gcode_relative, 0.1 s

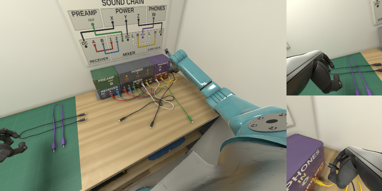R 589 -560 90, 54 9 -84, -10 -98 -17, 1, tips 18 36 106, 19 57 108, 7 45 63. L 525 242 119, 38 -28 -88, -90 -32 -29, 12, tips 17 -28 107, 17 -66 108, 6 -44 74. Base. Head -33 45. Camera 150 -44 510, 59 -39 -71, -55 -84 0

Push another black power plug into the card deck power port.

T1 G91 G1 X2.7 Y-2.9 Z-14.8 A0.0 B-0.2 C-0.1 S0.0
T1 M100 (thumb) 0.0 2.0 -3.0
T1 M100 (index) 0.9 -2.0 -3.0
T2 G91 G1 X0.0 Y0.0 Z0.0 A0.0 B0.0 C0.0 S11.7
